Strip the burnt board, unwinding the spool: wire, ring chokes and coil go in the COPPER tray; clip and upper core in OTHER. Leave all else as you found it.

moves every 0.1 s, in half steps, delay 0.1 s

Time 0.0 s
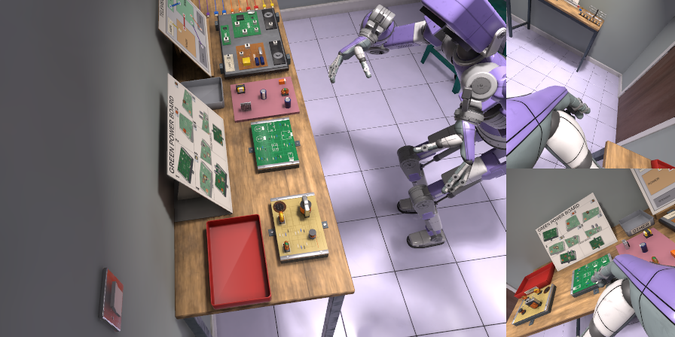C554 R562745517495548412403519516096t515488623i521606624m504606625r487607622e604776600 L593718401421557477453466581096t515512623i521394624m504394625r487393622e689679413

hold
R500494500e503480517 L500494500e497504489
R501478499e508446540 L503478500e494502472
R501462501e513418547 L503462500e490494462
R501454501e514414540 L500454500e487484462
R500460500e514428528 L497462500e485484467
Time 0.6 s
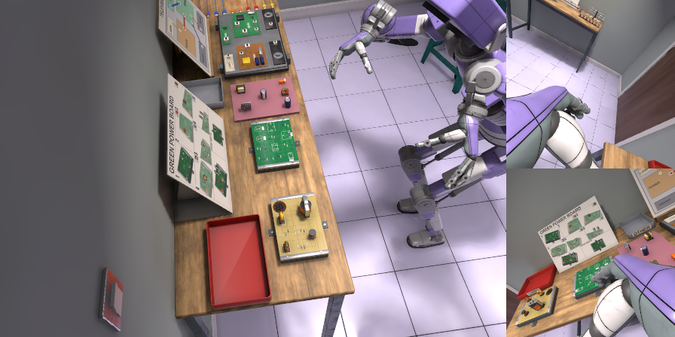C554 R562739517495548413403519516096t515488623i521606624m504606625r487607622e605766605 L593713401421556477453466581096t515512623i521394624m504394625r487393622e688679409

R497474500e511446523 L497474500e485492470
Re508472514 Le486504477
hold
hold
hold
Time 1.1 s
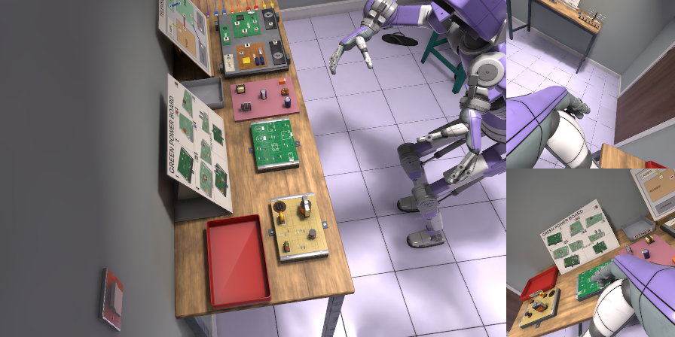C554 R562735517495548413403519516096t515488623i521606624m504606625r487607622e607755610 L593708401421557477452466581096t515512623i521394624m504394625r487393622e685677403

hold
B501501501
L499500499 B505504503
B511510508
B517516513
B523522517
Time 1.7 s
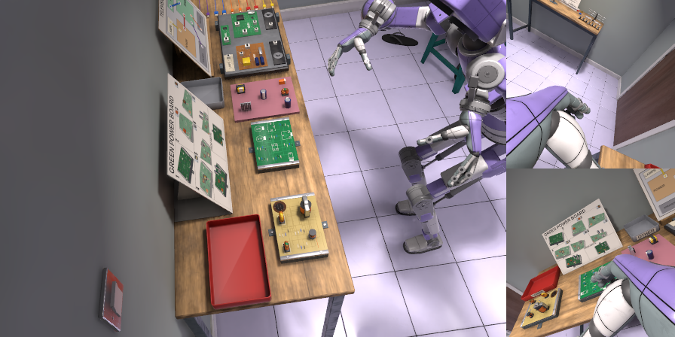C554 R559734513496548412403519515096t515488623i521606624m504606625r487607622e605755608 L592708397421556476451466581096t515512623i521394624m504394625r487393622e684678401

B529527521
B534531525
B537535528
B539537529
B540538530
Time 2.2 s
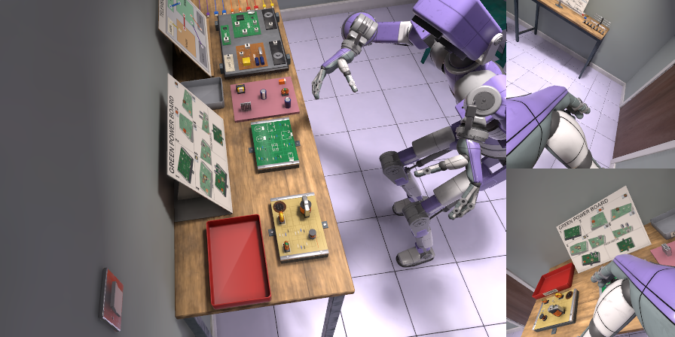C554 R543735487504548412402519507096t515488623i521606624m504606625r487607622e583755587 L586708374423557470445466576096t515512623i521394624m504394625r487393622e678678387

B541538531
B541539531
B539537529
B536534527
B533531524
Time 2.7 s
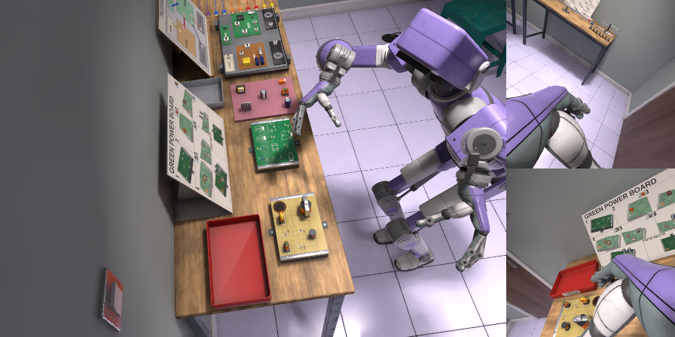C554 R527735451513548413402520496096t515488623i521606624m504606625r487607622e555755555 L581709343427557462437466570096t515512623i521394624m504394625r487393622e672678367

L501498504 B528526521
B523521517
B518516513
B511511508
hold
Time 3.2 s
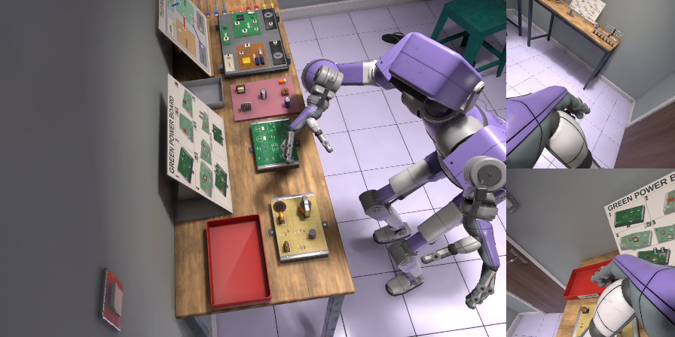C554 R519735429519548414402519490096t515488623i521606624m504606625r487607622e539755533 L580709326430557457433466565096t515512623i521394624m504394625r487393622e669677353

hold
hold
hold
hold
hold
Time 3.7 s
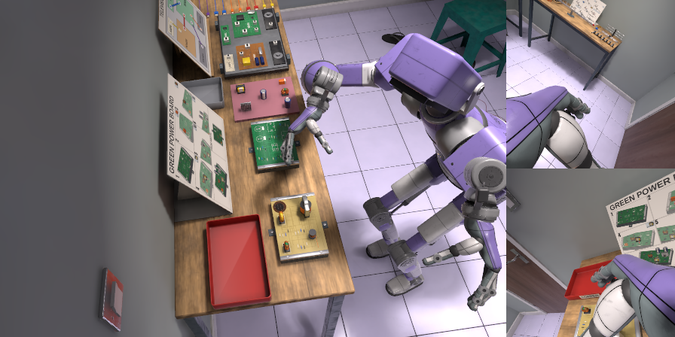C554 R519735429519548414402519490096t515488623i521606624m504606625r487607622e538755531 L581708325430557457432466565096t515512623i521394624m504394625r487393622e669677352

hold
hold
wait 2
Ri499500500m500493500r500499500
Ri497500500m500467494r500480501
Ri495500500m501444473r501448487
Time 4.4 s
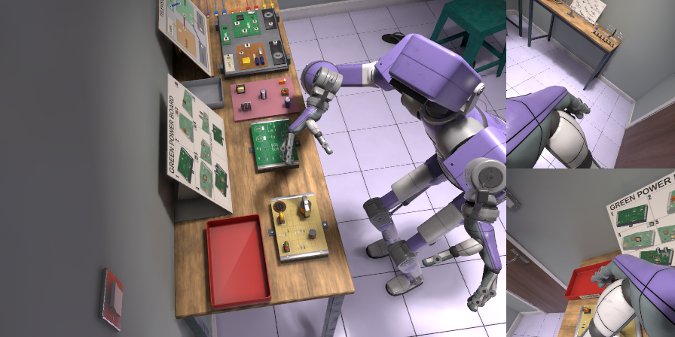C554 R519735429519548414402519490096t515488623i521606624m504602625r487606622e538755531 L581708325430557457432466565096t515512623i521394624m504394625r487393622e669677352

Ri495500500m502448456r502437457
Rm502470460r502456447
Rm501491477r502484459
Rm501498492r501498485
Rm500500494r500500494
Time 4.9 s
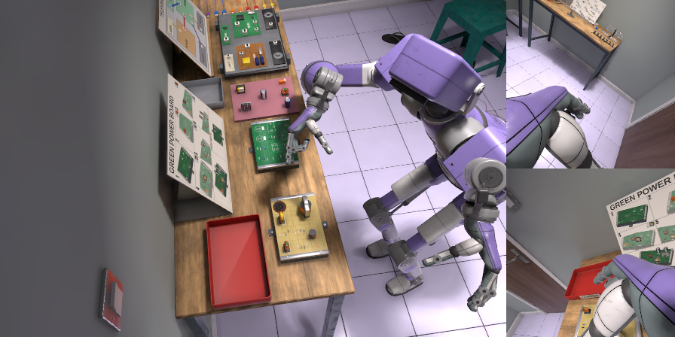C554 R519735429519548414402519490072t515488623i515605624m506544579r490540570e538755531 L581708325430557457432466565096t515512623i521394624m504394625r487393622e669677352

hold
hold
Rr500500499
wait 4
R500520497504500504500t500505502i500490502
R497542494508498511500t500510502i500484502
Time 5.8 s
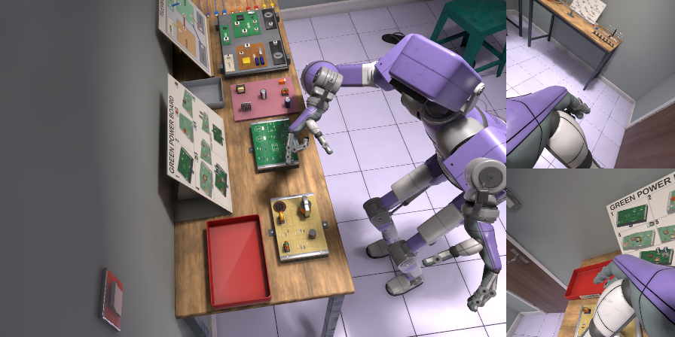C554 R519735429519548414402519490072t515488623i515605624m506544574r490540566e538755531 L581708325430557457432466565096t515512623i521394624m504394625r487393622e669677352

R497558492513498516500t500511501i500484501
R497564492513498518500t500512500i500488500
R499568490513498518500t500510500i500489500
R497566492513498516500t500511500i500488500
R497558492511498514500t500512500i500488500
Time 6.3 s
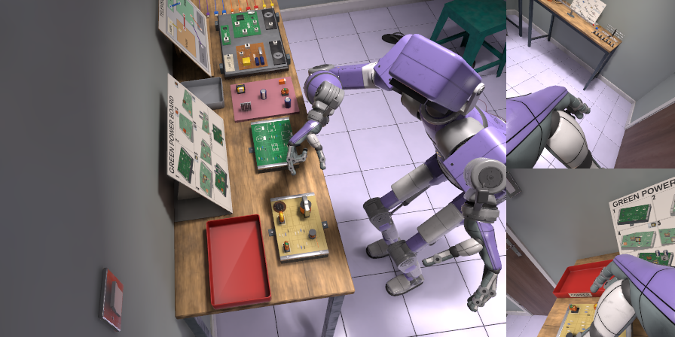C554 R518749427513558420401507489046t515503625i515585626m506544574r490540566e542760532 L581708325430557457432466565096t515512623i521394624m504394625r487393622e669677352

R499544493508498511500t500510500i500488500
R499524496t500509500i500495500
R499508499503500503500t500509500i500495500
Rt500509500
Rt500504499i500492498
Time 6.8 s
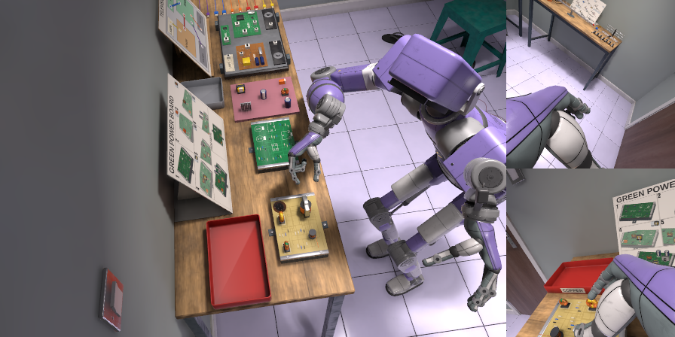C554 R518759426509564424401500488025t515518625i515571626m506544574r490540566e544764532 L581708325430557457432466565096t515512623i521394624m504394625r487393622e669677352

Rt501522494i503475492m500500498r500501498
R501502499t500503500i499500500m500500501r501500500
R500512486t501515496i502489497m500500499r500500499
R499524470t499492503i498514504m500500501r500500501
R497536463
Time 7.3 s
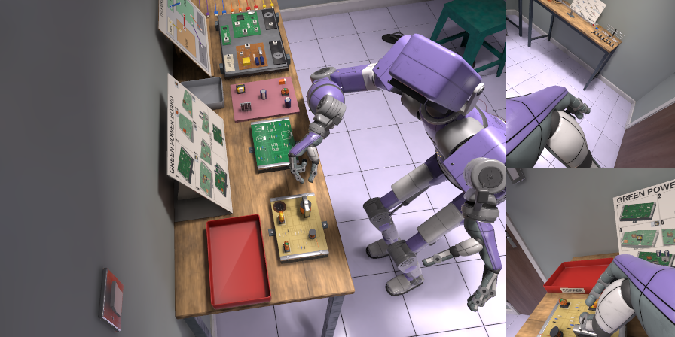C554 R518759425509564424401500488005t516532623i516559624m506544574r490540565e544765531 L581708325430557457432466565096t515512623i521394624m504394625r487393622e669677352

R499544467t499491502r500500501
R500550477
R500550489500502500500
R500540497
R500528500
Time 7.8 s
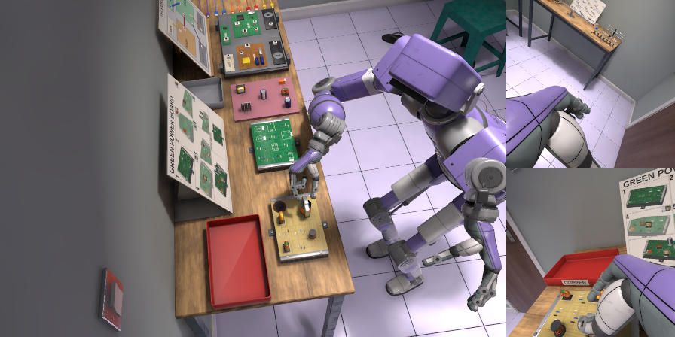C554 R517771418509565424401500488015t515526624i515568626m506544574r490540566e547772526 L581708325430557457432466565096t515512623i521394624m504394625r487393622e669677352

R500518500
R500512500
R500508500
hold
hold
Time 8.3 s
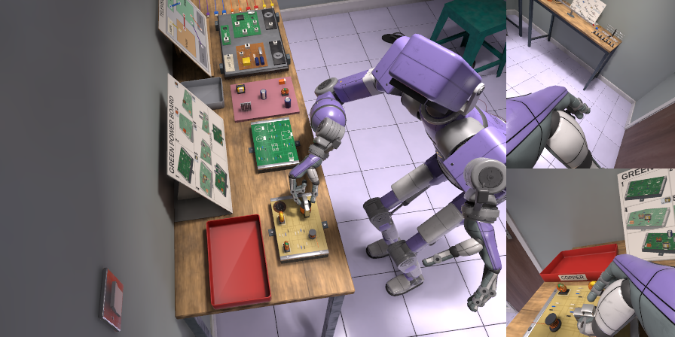C554 R517775418508564424401500489015t515526624i515568626m506544574r490540566e549774526 L581708325430557457432466565096t515512623i521394624m504394625r487393622e669677352

Rt500502500i500497500
Rt500504500i500495500
Ri500494500
Rt500504500i500494500
Rt500503500i501494500
Rt500503500i501494500
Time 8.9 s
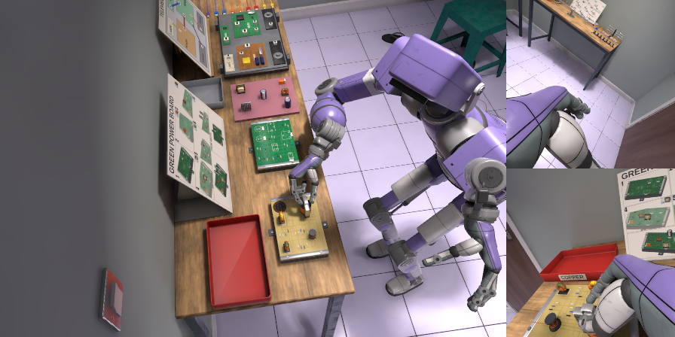C554 R517776418508565424401500489008t515530624i515562626m506544574r490540566e549774526 L581708325430557457432466565096t515512623i521394624m504394625r487393622e669677352

Rt500503500i501494500
Rt500504500i500494500
Rt500504500i500499499
Rt500504500
Rt501509497i502486495r500500499
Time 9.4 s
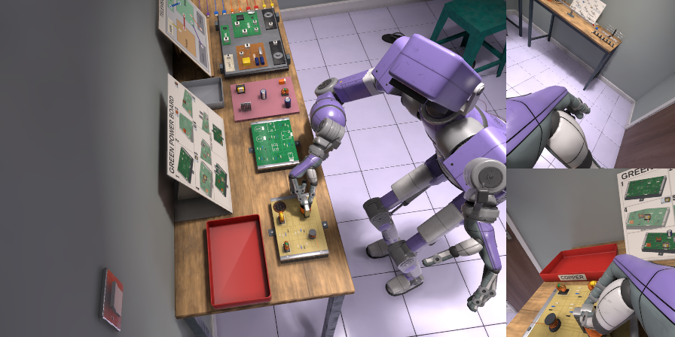C554 R517776418508565424401500489001t515534624i516556627m506544574r490540566e549774527 L581708325430557457432466565096t515512623i521394624m504394625r487393622e669677352

Rt504530486i507465482m500500497r500500497
Rt508545471i512451465
Rt508548465i513450457m500500497r500500497
Ri513451459m500500497r500500497
Rt508541472i512453464m500500497
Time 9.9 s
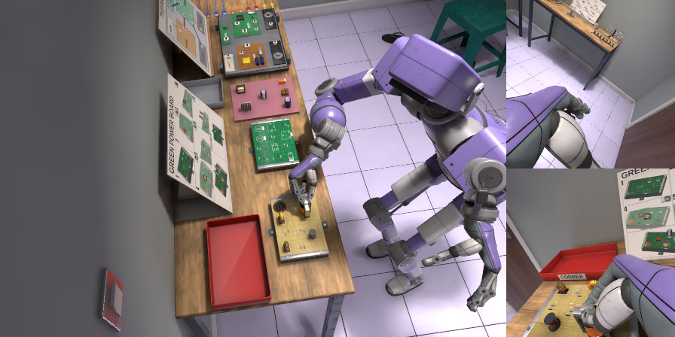C554 R517776417508564424401500489000t515539623i516553625m506544571r490540563e549774526 L580708325430557457432466565096t515512623i521394624m504394625r487393622e669677352

Rt507535479i511455470m500500497r500500497
Rt508539475i512451464m500500497r500501497
Rt509543469i514449458m500500497
R499498501i514448456m500500497r500501497
R499490501i514448458m500500497
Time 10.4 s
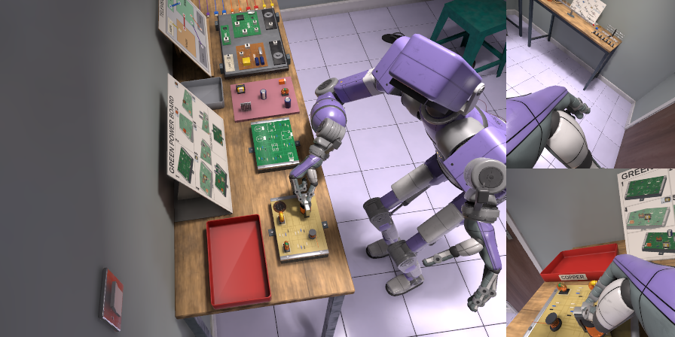C554 R518776417508564424401500489000t515541622i516555625m506544566r490541558e549774526 L581708325430557457432466565096t515512623i521394624m504394625r487393622e669677352

R499480501m500500497r500501498
R499464501
R499452501t508541471m500501499r500501499
R497444506500502500500t508538474i513449461m500501499r500501499
R496442516500506500500t506533481i511453469m500501498
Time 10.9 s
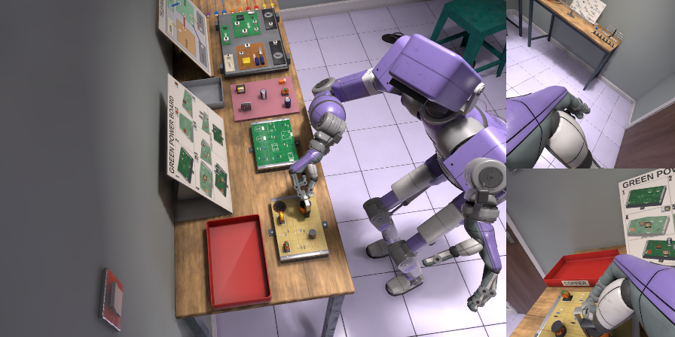C554 R517768418508564424401500489000t515542621i516556626m506545563r490542556e546771525 L581708325430557457432466565096t515512623i521394624m504394625r487393622e669677352

R487450544500510500500t505526486i509459476m500501497r500501498
R477468571499516501500t504519492i507465483
R471486593499518501500t503517493i506468484m500500499r500501499
R467496606499520501500t504520491i506471485m500500501r500500501
R466502610499522499500t504524490i505474487
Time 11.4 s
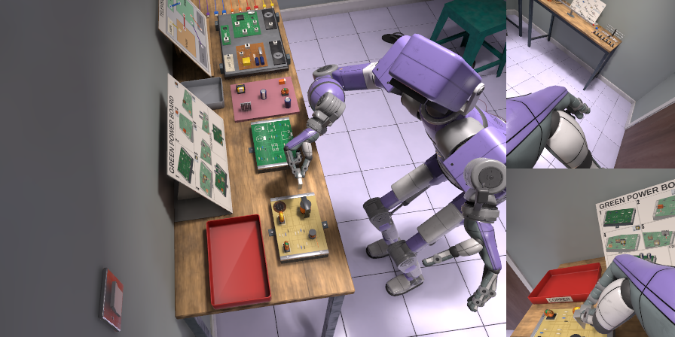C554 R512759434498564423400499501000t515536623i517551625m506546560r490544554e547764535 L581708325430557457432466565096t515512623i521394624m504394625r487393622e669677352

R464504609497522500500
R463504610499522501500
R464502609499522501500
R470500592499518501500
R477500568500514500500m500499501e527328535
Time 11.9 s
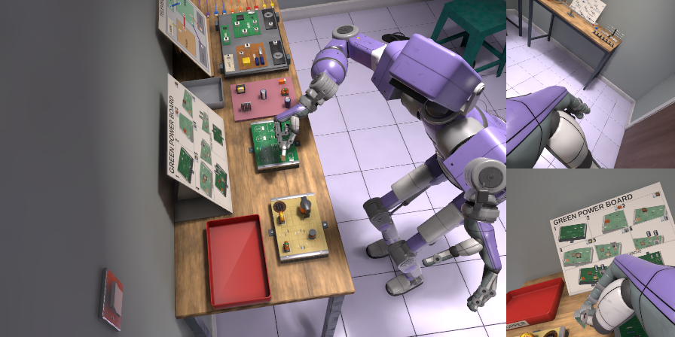C554 R502759462483562423402499521000t515536623i517551625m506546561r490544555e564743560 L581708325430557457432466565096t515512623i521394624m504394625r487393622e669678352

R483502554500512500500e513330507
R481502561500512500500e523366500
R474500585500516500500e541416502
R468502602500520500500e552454510
R466504610500522500500e555478513
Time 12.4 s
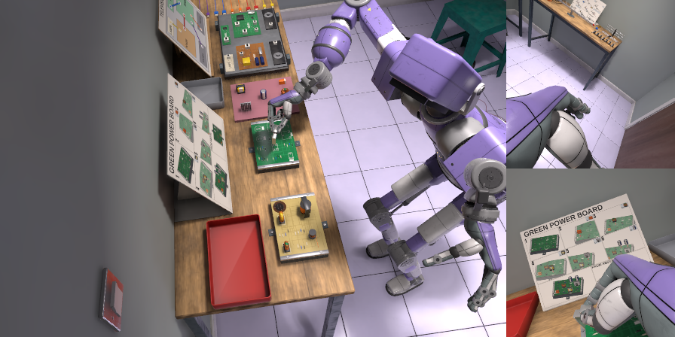C554 R496759480474562426405499532000t515536623i517551625m506545562r490544555e571707564 L581708325430557457432466565096t515512623i521394624m504394625r487393622e669677352

R464504609499522501500e552494513
R461506609499522501500e542506512
R457504607499522501500e532514510
R451504602500522500500t505527488i505473485e521520510
R444508597499522499500t505525489i505475487e503528506
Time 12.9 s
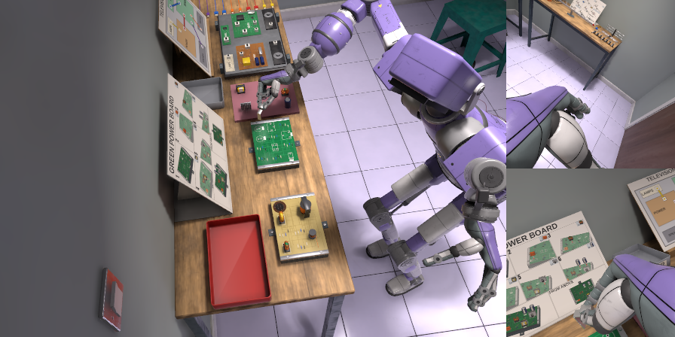C554 R485760508460560431413498549000t515536623i517551625m506545562r490544555e583706567 L581708325430557457432466565096t515512623i521394624m504394625r487393622e669677352

R437510593499522499500e489528503
R429510587499522501500
R422512580499524501500t505529487i506472485
R415512573499524501500t506534483i507467480
R409514565500522500500t507539478i509462475
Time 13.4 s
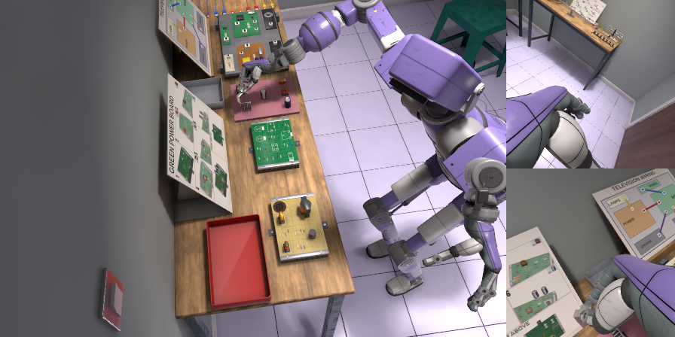C554 R467763531447559439424499565000t515536623i517551625m506545562r490544555e580713568 L581708325430557457432466565096t515512623i521394624m504394625r487393622e669677352

R401514556501522501500t508543473i510458469
R395514548500524503500t509546469i512455463
R392516539499524501500t510548466i513453459
R390516531499524501500t510547467
R388518521499522501500t510545468
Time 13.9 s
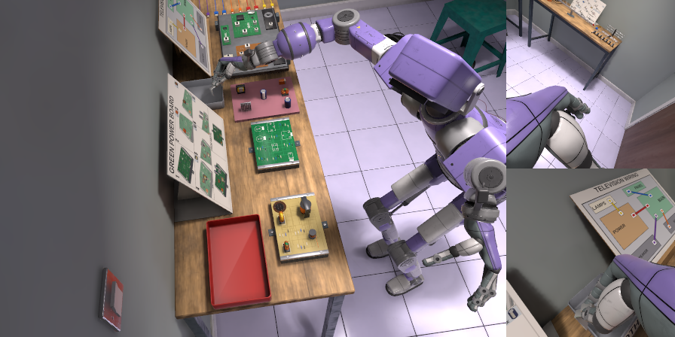C554 R441766544436558450438500578000t515540622i516553625m506545562r490544555e563729562 L581708325430557457432466565096t515512623i521394624m504394625r487393622e669677352

R391518512499522501500t509542470
R402516507500520500500
R428512504501516501500
R450508501501512501500
R476504501
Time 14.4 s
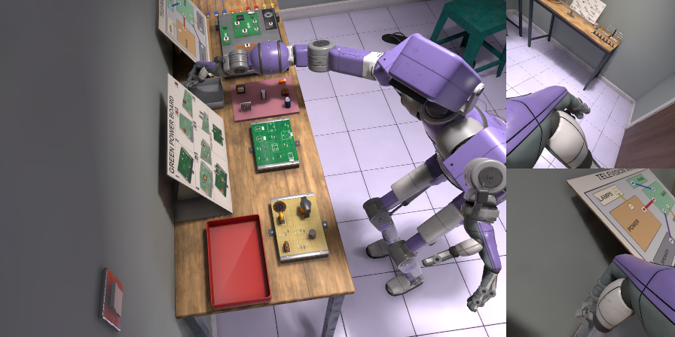C554 R418770547429557459451500587000t515542621i516555625m506545562r490544555e540742542 L580708325430557457432466565096t515512623i521394624m504394625r487393622e669677352

Rt509540471
Rt508535478i511453467
Rt507529484i509459475m500501498r500501499
R499506499t506522489i507465481r500501498
R500526500t506516493i506471486r500500499
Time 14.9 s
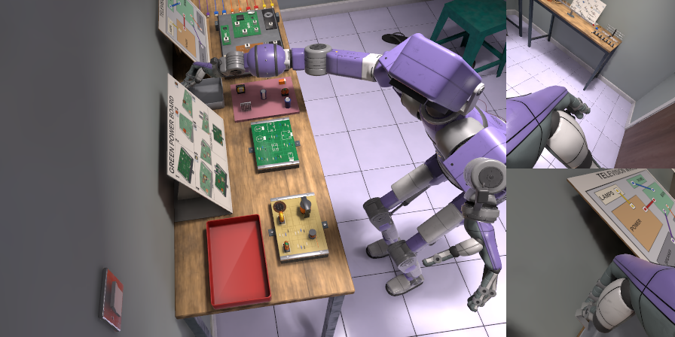C554 R416771547428557461452500588000t515541622i516554625m506545561r490544555e537742537 L581708325430557457432466565096t515512623i521394624m504394625r487393622e669677352

R500546500t505519492i506471486m500500501
R500554500t504523490i505474487r500500501
R500550500
R503540503
R506530503
